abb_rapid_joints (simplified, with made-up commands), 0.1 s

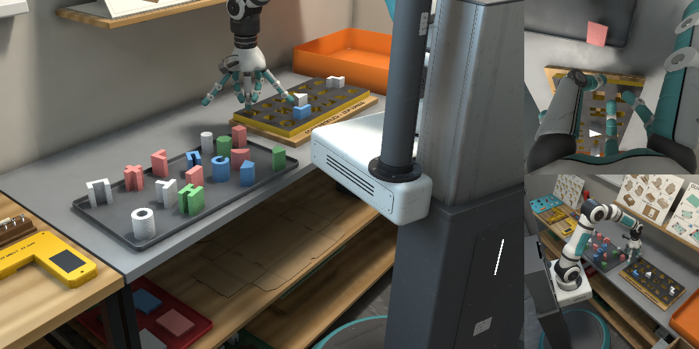R joints -18 27 105 -1 49 44, 560 157 879, 0 -1 -100, 90 -44 1, 36, tips 0 -25 147, 113 -37 129, 16 21 146, -15 21 146, -111 -36 131. Torso joints 604. Base. Camera -677 764 1410, 78 -41 -48, -47 -88 -2
MoveAbsJ [-17.6,26.6,104.7,-0.7,48.7,43.9], v10, fine, tool0;
g_MoveTo 35.6;
Set_thumb [0.0,-25.4,147.0];
Set_index [112.5,-36.9,129.4];
Set_middle [15.6,20.6,146.4];
Set_ring [-15.5,21.1,146.3];
Set_little [-110.8,-35.6,131.2];
Set_torso [604.3];
Set_base [0.0,0.0,0.0];

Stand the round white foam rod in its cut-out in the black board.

MoveAbsJ [-24.4,27.3,104.1,-0.2,48.6,50.2], v400, fine, tool0;
g_MoveTo 35.8;
Set_thumb [0.0,-25.5,147.0];
Set_index [112.4,-36.9,129.5];
Set_middle [15.6,20.5,146.4];
Set_ring [-15.5,21.2,146.2];
Set_little [-114.1,-36.6,127.8];
Set_base [0.1,-0.1,0.0];
